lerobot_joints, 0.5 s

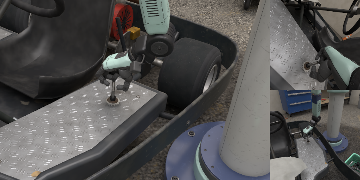R joints 29 110 -11 83 8 -52 18, 324 -284 289, 5 -7 -100, 69 -71 9, 11, tips 18 28 106, 17 66 108, 6 43 74, -10 40 66, -22 39 59. Camera 621 459 926, -35 -70 -63, -91 42 3
{"j1.pos": 29.0, "j2.pos": 110.3, "j3.pos": -11.4, "j4.pos": 82.6, "j5.pos": 7.7, "j6.pos": -52.2, "j7.pos": 17.5, "grip.pos": 12, "thumb_x.pos": 17.7, "thumb_y.pos": 28.3, "thumb_z.pos": 106.3, "index_x.pos": 17.3, "index_y.pos": 66.2, "index_z.pos": 108.3, "middle_x.pos": 6.4, "middle_y.pos": 43.1, "middle_z.pos": 74.1, "ring_x.pos": -9.9, "ring_y.pos": 40.1, "ring_z.pos": 65.9, "little_x.pos": -21.6, "little_y.pos": 39.1, "little_z.pos": 59.4}

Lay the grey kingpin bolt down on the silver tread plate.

{"j1.pos": 28.9, "j2.pos": 110.2, "j3.pos": -11.7, "j4.pos": 82.7, "j5.pos": 7.1, "j6.pos": -52.1, "j7.pos": 17.5, "grip.pos": 3, "thumb_x.pos": 17.7, "thumb_y.pos": 33.3, "thumb_z.pos": 106.3, "index_x.pos": 18.3, "index_y.pos": 60.2, "index_z.pos": 108.3, "middle_x.pos": 6.4, "middle_y.pos": 43.2, "middle_z.pos": 74.2, "ring_x.pos": -9.9, "ring_y.pos": 40.2, "ring_z.pos": 65.9, "little_x.pos": -21.4, "little_y.pos": 39.1, "little_z.pos": 59.5}
